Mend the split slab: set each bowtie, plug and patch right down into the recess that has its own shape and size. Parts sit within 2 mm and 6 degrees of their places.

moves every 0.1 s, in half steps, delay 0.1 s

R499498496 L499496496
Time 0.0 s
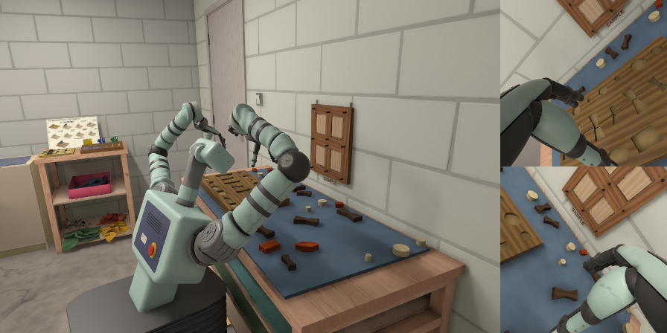C516 R508578533500600500583500556081t513490603i518589604m503590605e524562461 L455578607500600500417500444080t513510603i518411604m503410605e385583617

R497490496e495490493 L497488494
R493472493502500498500e480464481 L493472493502500498500e497478496
R490454492e470442473 L490454492e493460495
R492444491e471434475 L490444492e492448491
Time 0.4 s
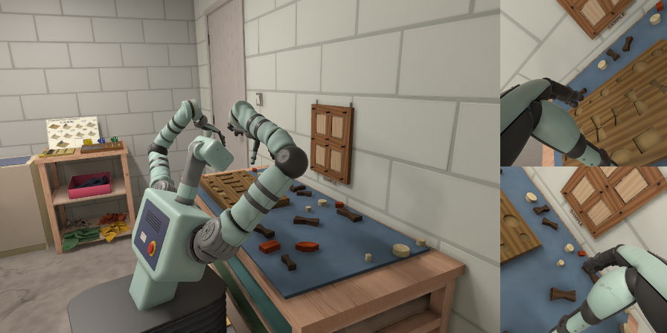C516 R507574533501600500583499556081t513490603i518589604m503590605e521558458 L455574607501600500417501444080t513510603i518411604m503410605e385581617

R497442494e472436481 L497442494e497444493
R504452499e481446485 L504452497e497448493
R506464501e488454490 L504462501e493454493
R506468501e488456490 L504466501e493456493
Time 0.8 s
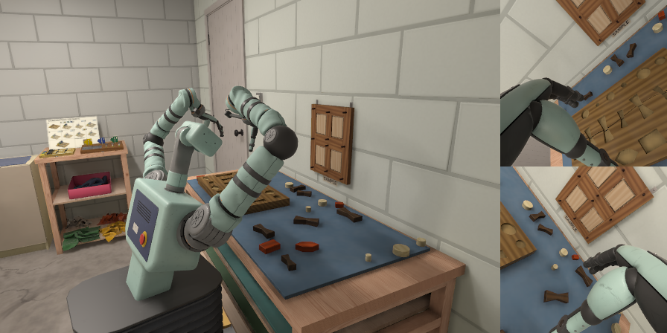C516 R506562532501600500583499556081t513490603i518589604m503590605e514543453 L454563606501600500417501444080t513510603i518411604m503410605e383569615

R504472501e490458492 L504472501e493460495
R504486501500500502500e497470496 L504486501500500502500e493472497
R504498499 L504498499
R504502499
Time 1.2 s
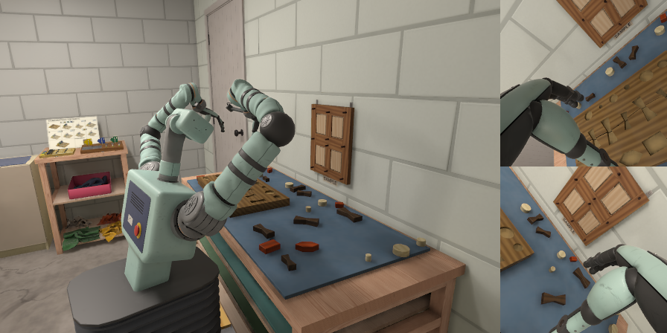C516 R507558533500600500583500556081t513490603i518589604m503590605e512534451 L454559607500600500417500444080t513510603i518411604m503410605e380561614

R502498500500500500500
hold
hold
hold
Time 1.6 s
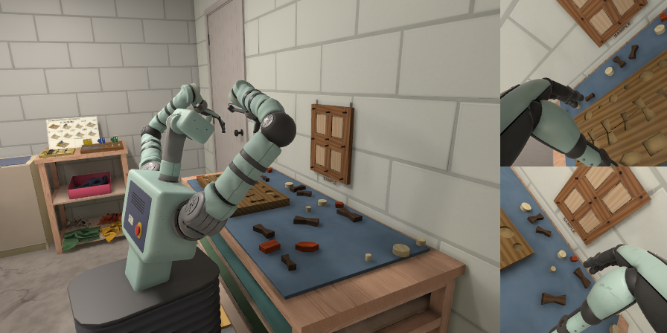C516 R508559534499600500583501556081t513490603i518589604m503590605e512535452 L455559607500600500417500444080t513510603i518411604m503410605e381561614

R496498499503502504500
R497504505506502511500e506506501
R496510513512504518500
R493512518515508526500e513512502
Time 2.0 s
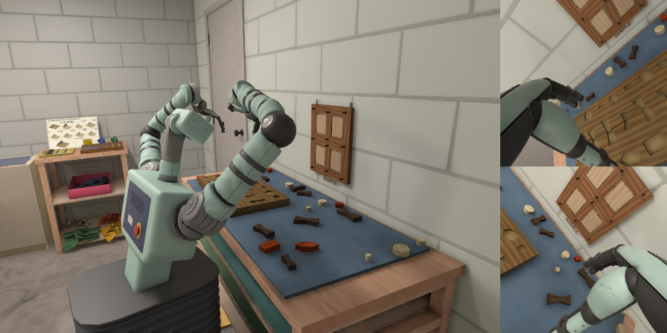C516 R507559535494600503584503555081t513490603i518589604m503590605e512535452 L455559607500600500417500444080t513510603i518411604m503410605e380561614

R488514523519512535500e512510500
R483514528523516544500e518516499
R480512532525520554500e522522500
R481508538529526564500e524526499
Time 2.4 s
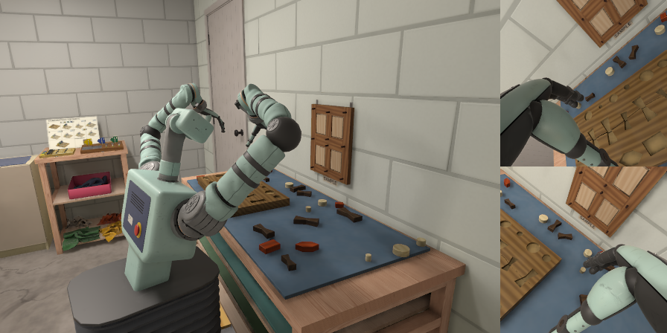C516 R503563542466592520586521547081t513490603i518589604m503590605e515538451 L455559607500600500417500444080t513510603i518411604m503410605e380560614

R482500542529534576500e526530497
R486490543529540588500e528532497
R495476546530548600500e529536494
R509464547526554613500e529538492
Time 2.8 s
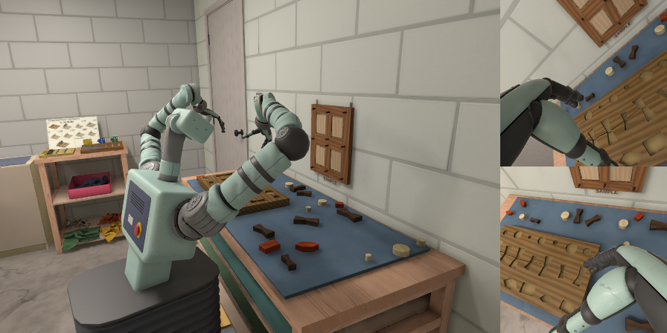C516 R499561553431551552571562534081t513490603i518589604m503590605e521544451 L455559607500600500417500444080t513510603i518411604m503410605e380561614

R533456545522558624500e529542492
R561452541518564635500e529544490
R594456535514568646500e528546488
R625466523514568654500e526546487
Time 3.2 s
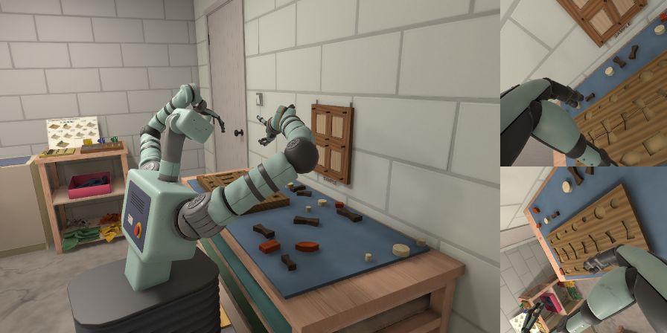C516 R509550565453476585501596528081t513490603i518589604m503590605e527552449 L455559607500600500417500444080t513510603i518411604m503410605e380561614

R653488509513570662500
R678518492514570668500
R688548472521570669500
R678568453526570664500
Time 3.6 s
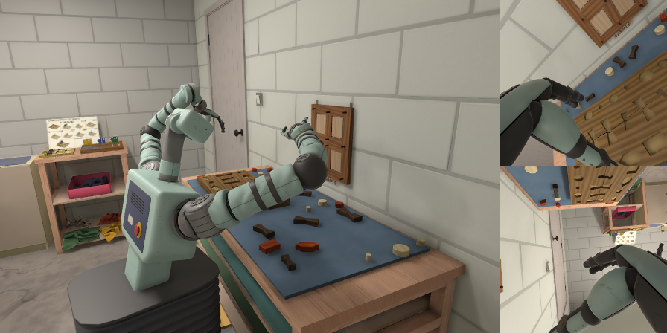C516 R548550566548466581427537558081t513490603i518589604m503590605e531561445 L455559607500600500417500444080t513510603i518411604m503410605e380560614

R649568441534568654500e509530484
R616560435542566643500e506520489
R593558431547564629500e505516493
R574562429549564619500e505516495
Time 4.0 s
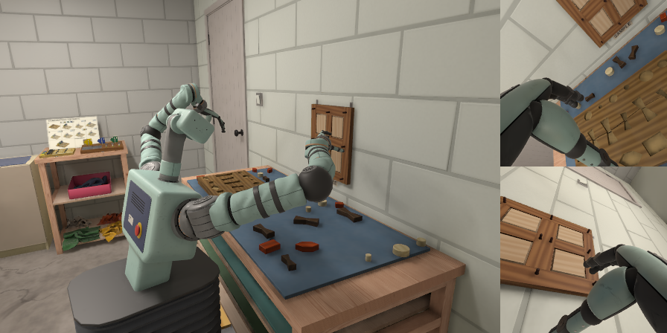C516 R581568552583534545476449583081t513490603i518589604m503590605e534568441 L455559607500600500417500444080t513510603i518411604m503410605e380561614

R561570425548568611500e503514495
R546572424546570599500e503512495
R530572425543570587500e504514497
R517566428539568574500e501510496
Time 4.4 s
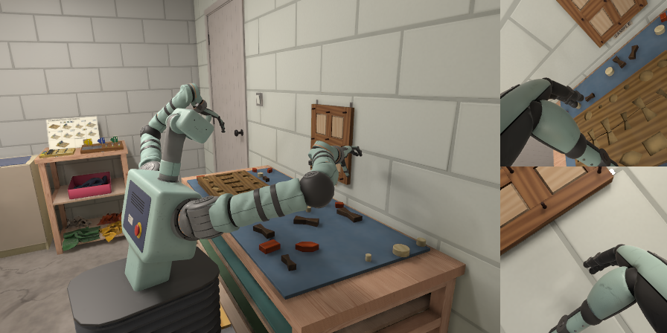C516 R592586535553579530563439548081t513490603i518589604m503590605e534571438 L455559607500600500417500444080t513510603i518411604m503410605e380561614

R507560431533566563500e502508498
R500554435525562556500e502508500
R494546440521556547500e504510499
R492538449515552538500
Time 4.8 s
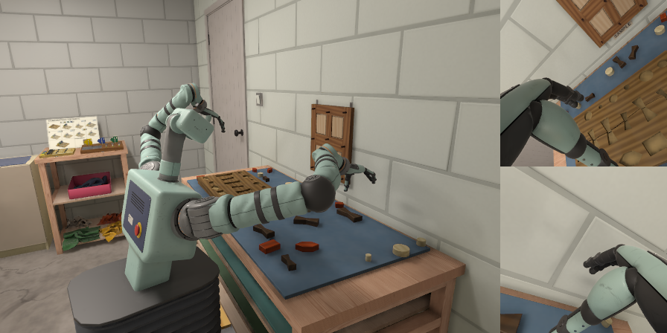C516 R593600520527591531596473496081t513490603i518589604m503590605e534573436 L455559607500600500417500444080t513510603i518411604m503410605e380560614

R491532455512544530500
R491524463508536523500
R490518469505530517500e503508504
R492510477503522514500e503510506
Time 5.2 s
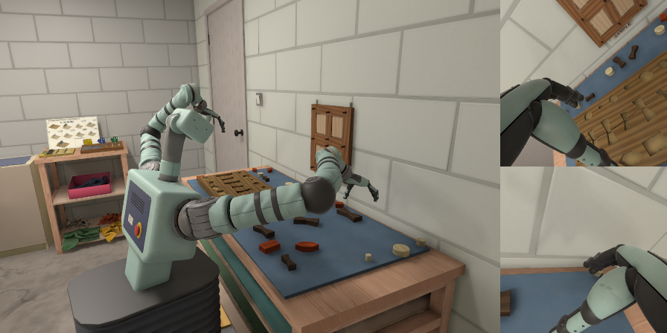C516 R591607511518593533593495464081t513490603i518589604m503590605e534574435 L455559607500600500417500444080t513510603i518411604m503410605e380560614

R493506485502514508500
R495500493501506504500
R497498496
hold
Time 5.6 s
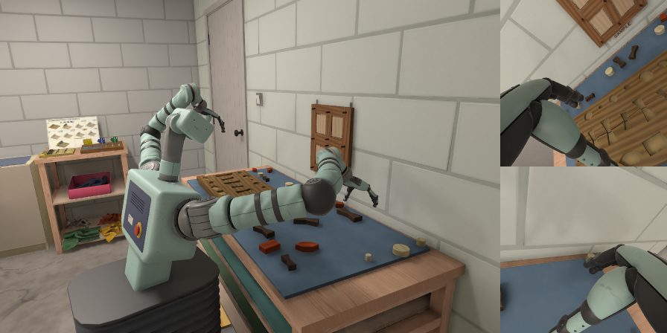C516 R590609509516593533590500456081t513490603i518589604m503590605e535575434 L455559607500600500417500444080t513510603i518411604m503410605e380560614

hold
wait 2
R495494497
hold
hold
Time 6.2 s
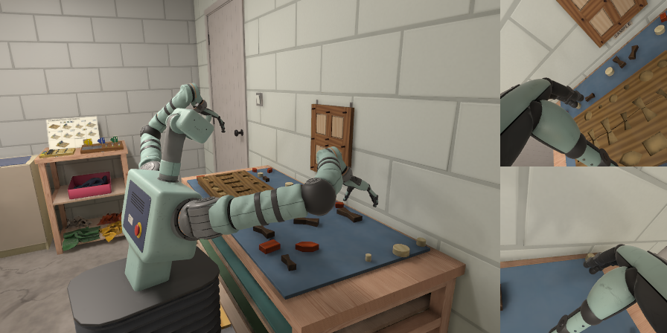C516 R589609508515593532590500456081t513490603i518589604m503590605e534575434 L455559607500600500417500444080t513510603i518411604m503410605e380560614

hold
L493508518500502500500
R498496498 L490522541500506500500
L486540564500510500500
L483552579500512498500
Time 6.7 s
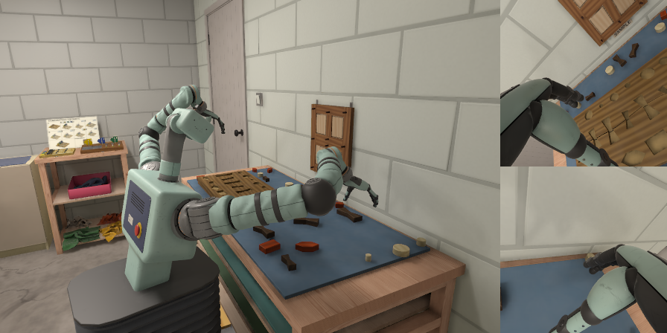C516 R590609508515593532590500456081t513490603i518589604m503590605e534574434 L454562611500600500416500446080t513510603i518411604m503410605e377563614

L482560585500512498500
L481562583500512500500
L482568577502512500500
L485574572502512500500
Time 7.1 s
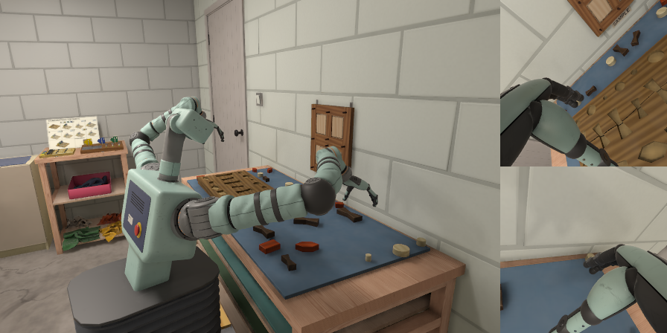C516 R589609509515593532590500456081t513490603i518589604m503590605e534574434 L451575630500600499411500454080t513510603i518411604m503410605e367568612

L486578564500512500500
L487584558500512500500
L492584540502512500500
L493580526502510500500
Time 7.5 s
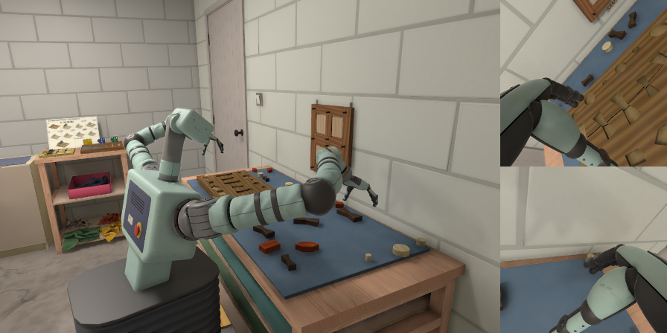C516 R589609509515593532590500456081t513490603i518589604m503590605e534574434 L448594645500600499407500463080t513510603i518411604m503410605e361570610

L496560513
L498536502500502500500
L500516498
hold
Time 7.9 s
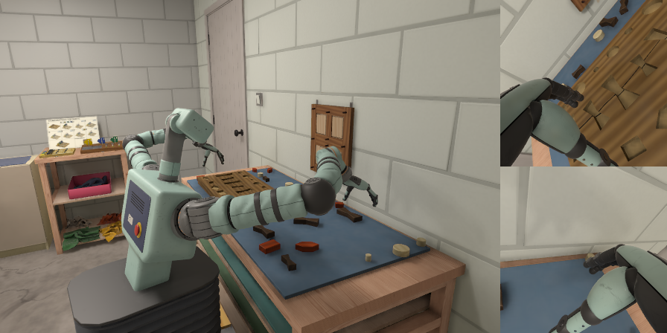C516 R589609509515593532590500456081t513490603i518589604m503590605e534574434 L447608649500600499405500467080t513510603i518411604m503410605e360571609

hold
hold
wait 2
L497492496
hold
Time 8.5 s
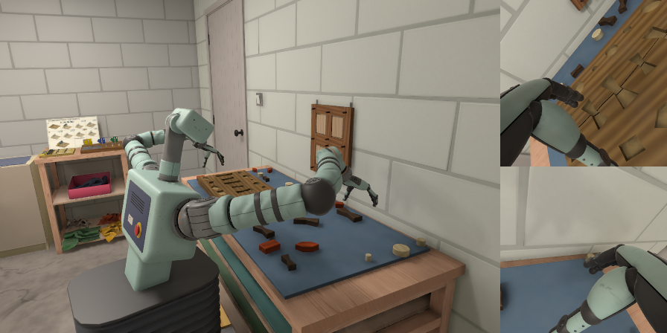C516 R589609509515593532590500456081t513490603i518589604m503590605e534574434 L447609649500600499405500467080t513510603i518411604m503410605e360571609

L499494496
hold
hold
hold
B504498492
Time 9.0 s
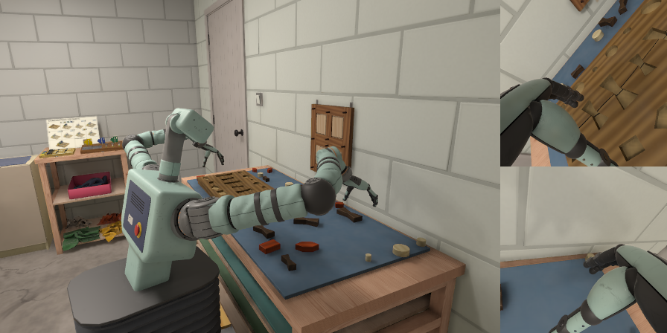C516 R589609509515593532590500456081t513490603i518589604m503590605e534574434 L447608649500600499405500467080t513510603i518411604m503410605e360571609

B512493475
B520488459
B525485450
B525485450
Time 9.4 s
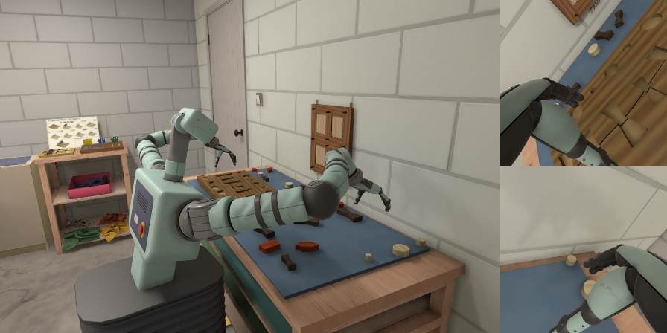C516 R597608493519593531586500448081t513490603i518589604m503590605e536575426 L469608645500600499403500476080t513510603i518411604m503410605e375571613

B520488459
B511494476
hold
hold
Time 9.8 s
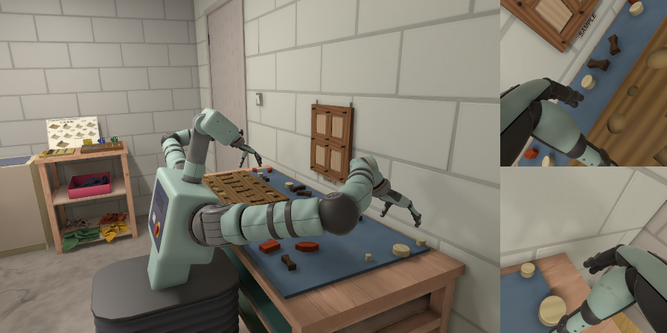C516 R608610472521593529580501440081t513490603i518589604m503590605e538574411 L495608637499600500401499486080t513510603i518411604m503410605e400571616

hold
hold
hold
hold
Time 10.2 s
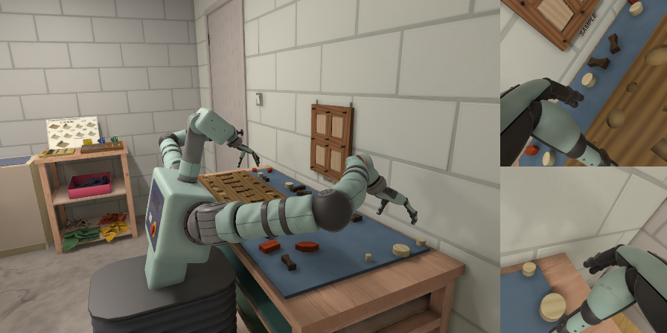C516 R606609474521593529580500440081t513490603i518589604m503590605e538574411 L493608639500600499401500486080t513510603i518411604m503410605e400571616

hold
hold
hold
hold
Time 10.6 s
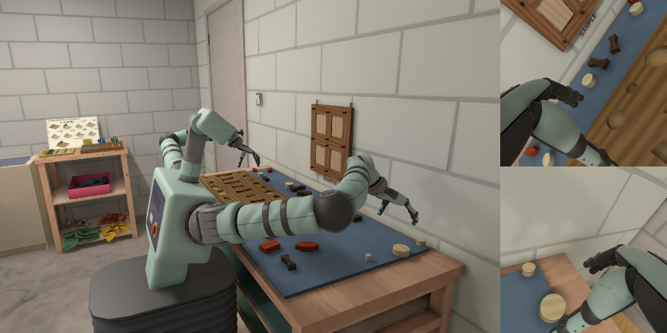C516 R606608473521593529580500440081t513490603i518589604m503590605e538574411 L493608638500600499401500486080t513510603i518411604m503410605e400571616

Rt500499500i500501500
Rt500494498i500507497m500504498
Rt498487493i500515492m500511494
Rt499483489i500518487m500515490
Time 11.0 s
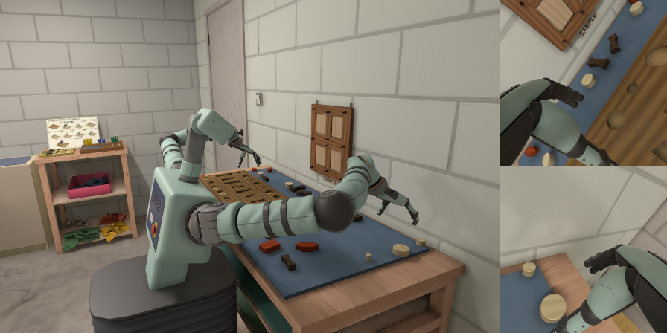C516 R606609473521593529580500440081t513486602i518592603m503592604e538574411 L494608638500600499401500486080t513510603i518411604m503410605e400571616

Rt500485488i500515489m500516488
Ri500511490m500511491
Ri500504496
Rt501498498
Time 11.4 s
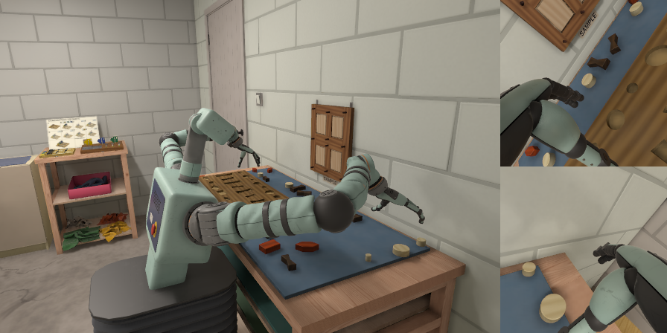C516 R606609473521593529580500440081t512470590i518610590m503609592e538574411 L493608638500600499401500486080t513510603i518411604m503410605e400571616

Ri500499500
R507500503t500505505i500493506m500495505
R524506510t500510508i500487509m500489509
R546516518t500511508i500487509m500488509
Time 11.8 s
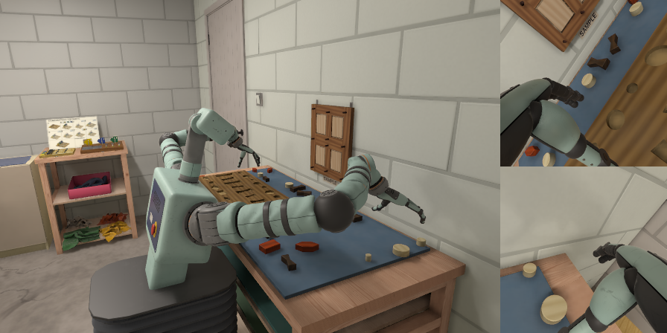C516 R608609474521593529580500440081t513471592i518607593m503608594e538575412 L493608638500600499401500486080t513510603i518411604m503410605e400571616

R568528527t500508505i500487508m500487508
R580536533t500505503i500489506m500487506
R580542533t500504502i500489505m500488504
R571548529t500505503i500489503m500489502
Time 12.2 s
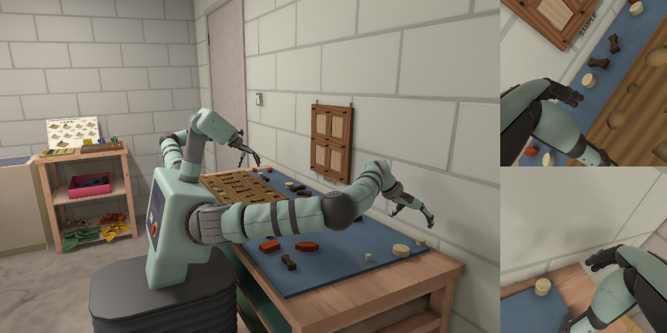C516 R623616481520594529580501440081t513481599i518591603m503591604e544580424 L494608638500600499401500486080t513510603i518411604m503410605e400571616

R558552524t500506504i500491502m500491501
R538546515t500507504i500491501m500488501
R520536506t500508503i500488500m500487500
R506522501t500511502i500489500m500488500
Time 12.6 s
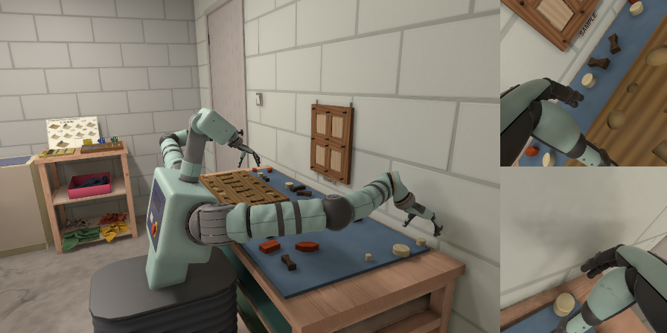C516 R635627486520594529580501440077t513489603i518578606m503578605e547588439 L494608638500600499401500486080t513510603i518411604m503410605e400571616

Rt500510501i500490500m500495500
R498498498500500498500t500512500i500496500m500495500
Rt500512500i500497500
Rt500512500
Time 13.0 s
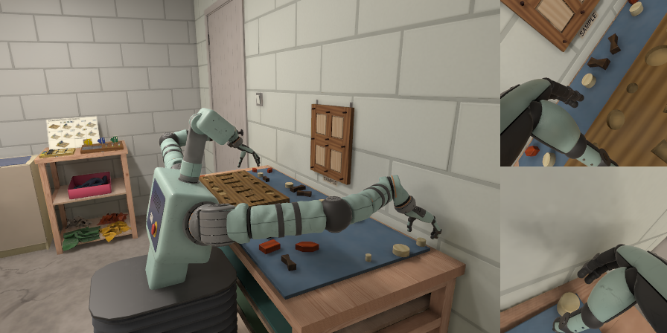C516 R635630486522593529580500440053t513502605i518568606m503568605e547590441 L493608638500600499401500486080t513510603i518411604m503410605e400571616

R497498496t500505500i500495499m500497499
Rt501516499i500488498m500493499
R495504497t500502500i500501500m500500501
R495518497m500502501
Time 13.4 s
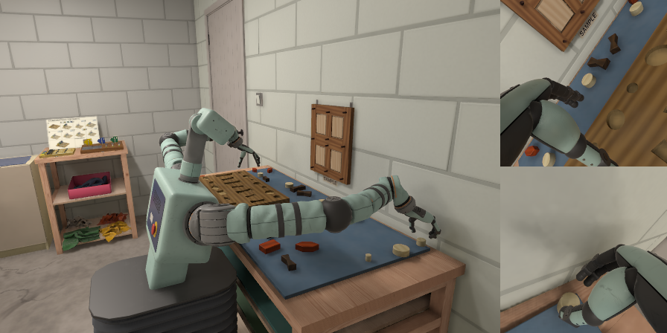C516 R635630486522593529580500440033t513515604i518560604m503563605e547590441 L493608638500600499401500486080t513510603i518411604m503410605e400571616

R497526496t499498500i500505501m500501500
R497526496
R497518496t500506500i500493500m500495500
R495510497i500495500
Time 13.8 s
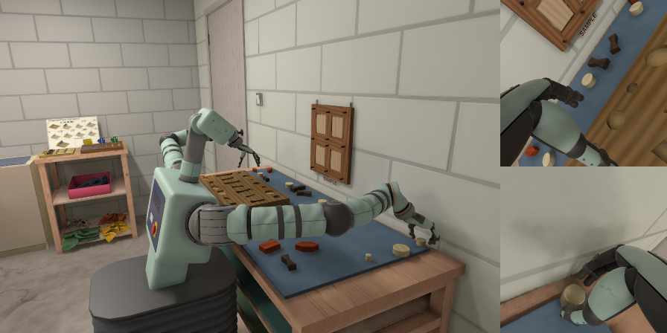C516 R635636486522593528580500440038t513514604i518565606m503564605e547592440 L493608638500600499401500486080t513510603i518411604m503410605e400571616

R496504499t500505500i500494500m500495500
Rt500504500i500494500m500495500
Rt500504500m500495500
Rt500504500
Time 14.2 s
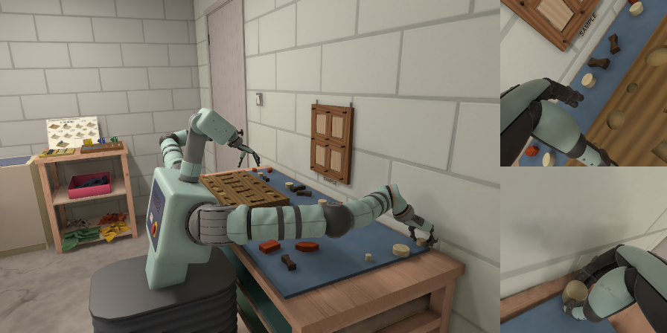C516 R635637486522593529580500440025t513520605i518557606m504558605e547593440 L493608638500600499401500486080t513510603i518411604m503410605e400571616

Rt500505499i500496499m500500499
Rt501510498i500493498m500499499
Rt501513496i500491497m500498498
Ri499491497m500497499
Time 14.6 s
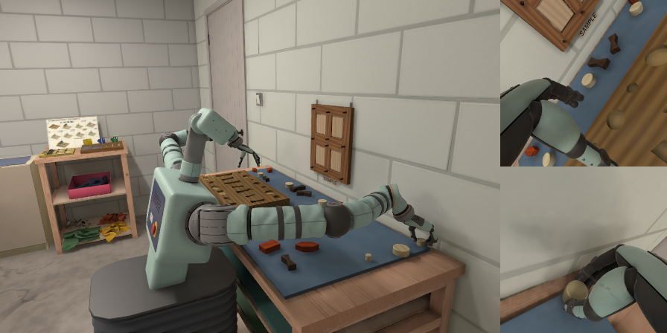C516 R635637486522593529580500440022t513522605i518556606m504556605e547593440 L493608638500600499401500486080t513510603i518411604m503410605e400571616

Rt501514496i499488497m500495499
R497498494
hold
R497496496t502514496
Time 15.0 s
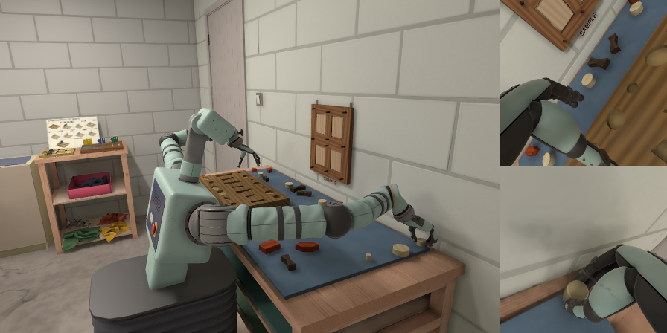C516 R635637485522593529580500440021t513522604i518556606m503555605e547593440 L493608638500600499401500486080t513510603i518411604m503410605e400571616

hold
Rt502513497i499490497m500497499
R498494498t501512497
R496474499t501511497i500491497
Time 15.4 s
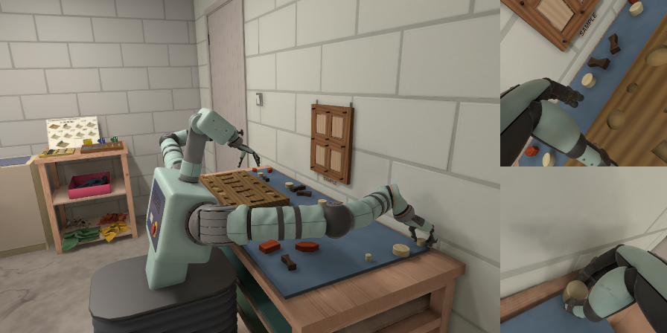C516 R635637485522593529580500440021t513522604i517556606m503555605e547593440 L493608638500600499401500486080t513510603i518411604m503410605e400571616

R492450502500496500500m500498499e498474502
R472436516500488500500t501511498
R450430534500480500500t501512497
R430450550500476500500t501514496i499490497m501497499
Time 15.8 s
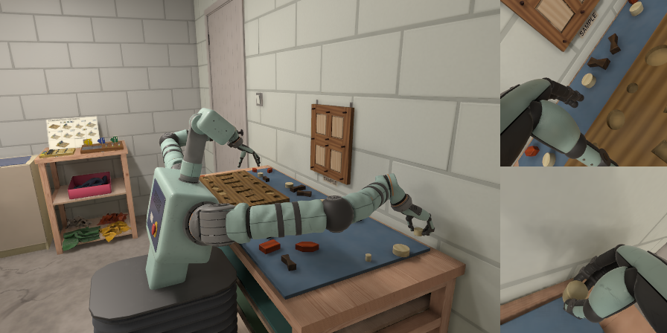C516 R631626489520593530584500445021t513521604i518555605m503555604e547588438 L493608638500600499401500486080t513510603i518411604m503410605e400571616

R420476560500476502500t502515496
R416490563500476502500
R415494565502474502500
R413496566502474502500e498490502
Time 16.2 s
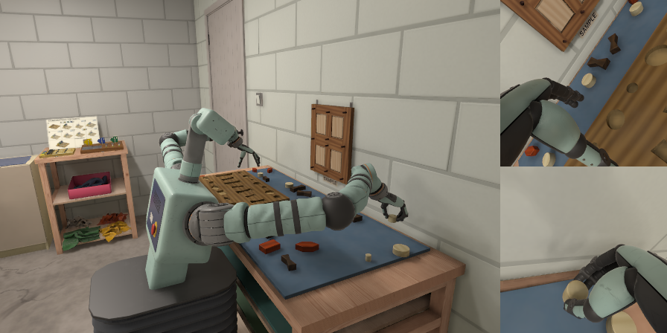C516 R614621502514593533592499461021t513522604i518555605m504555604e546584433 L493608638500600499401500486080t513510603i518411604m503410605e400571616

R413498566500476502500
R413498566500476500500
R413498566500474500500
R415498565500474502500
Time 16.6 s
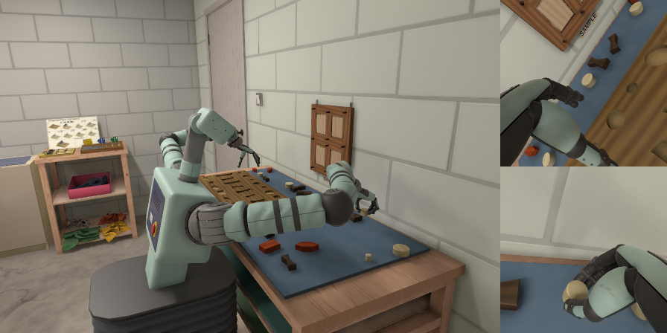C516 R595621517508593535598499479021t513522604i518555605m504555604e546582434 L493608638500600499401500486080t513510603i518411604m503410605e400571616

R415498565500476502500
R414496563500476502500
R414496563500474502500
R416496563502474500500
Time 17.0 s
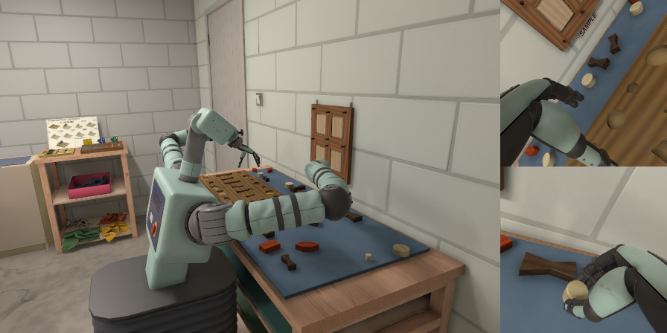C516 R576621532501594535600500498021t513522604i518555605m504555604e546582441 L493608638500600499401500486080t513510603i518411604m503410605e400571616

R416496563502476500500
R415496565500476502500
R415496565500476502500
R416498563500476500500e489498557
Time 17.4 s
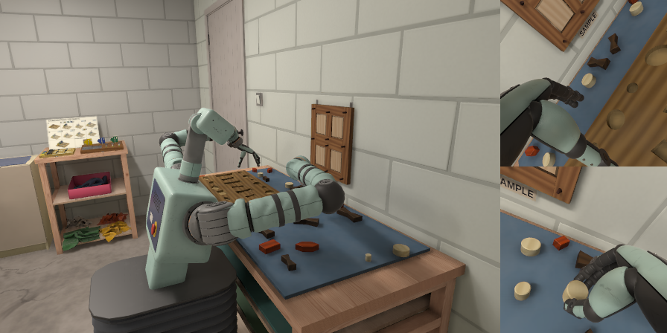C516 R557621548494593535599500517021t513522604i518555605m504555604e545581452 L493608638500600499401500486080t513510603i518411604m503410605e400571616

R416496563502476500500e485500562
R422496558502476500500e485502558
R431496552500478502500
R448496539500486502500
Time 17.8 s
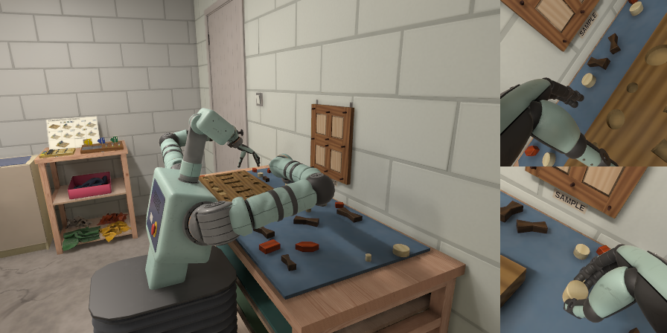C516 R539621562488593533594500535021t513522604i518555605m504555604e542581465 L493608639500600499401500486080t513510603i518411604m503410605e400571616

R466496523502494500500
R482496510
hold
hold
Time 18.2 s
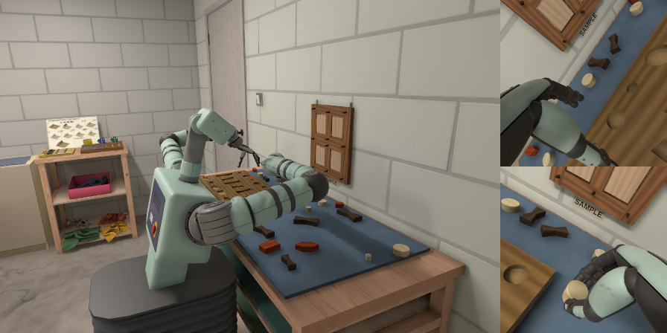C516 R533621567486593533592500539021t513522604i518555605m504555604e540581471 L493608638500600499401500486080t513510603i518411604m503410605e400571616

hold
hold
hold
R501496496
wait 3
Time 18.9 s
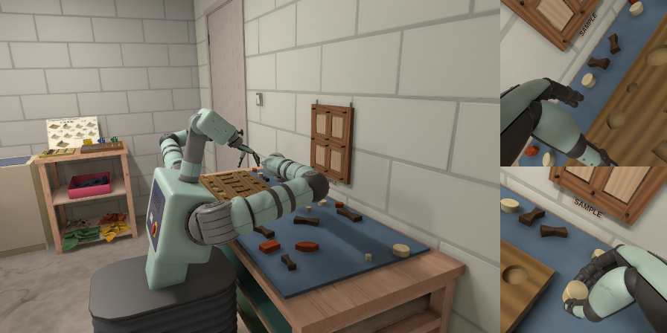C516 R533621567486593533592500539021t513522604i518555605m504555604e540581471 L493608638500600499401500486080t513510603i518411604m503410605e400571616

B500502500
B500507500
B500515500
B500524500
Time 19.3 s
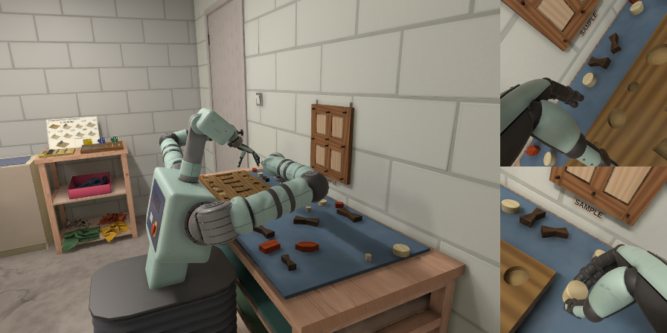C516 R533621568486593534592500539021t513522604i518555605m504555604e540581472 L493608640500600500401500486080t513510603i518411604m503410605e400571617

R495498505 B500531500
B500538500
B500545499
Rt503515496 B500551499
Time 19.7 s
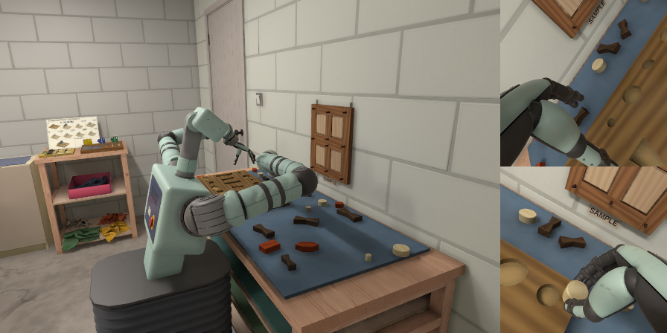C516 R526621582486593533592500539021t513522604i518555605m504555604e534581485 L487608654500600499401500486080t513510603i518411604m503410605e394571629

B500556500
B500560500
B500564500
B500567500
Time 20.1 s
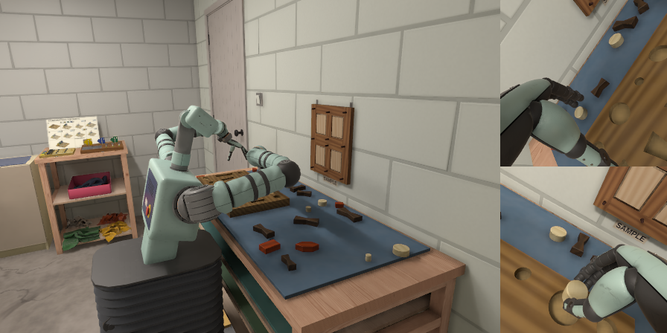C516 R517621606486593533592500538021t514522604i518555605m504555604e525581507 L477608678500600499401500486080t513510603i518411604m503410605e385571652

B500568499
B499569499
B499569500
B500568500
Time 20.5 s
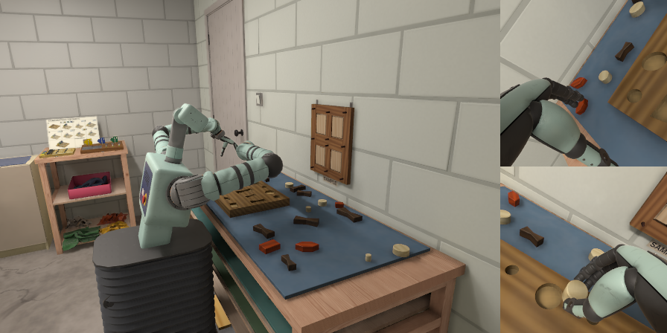C516 R505621634486593533592500538021t514522604i518555605m504555604e513581535 L465608706500600499401500486080t513510603i518411604m503410605e374571680

B500566500
B500563500
B500559500
B500554499
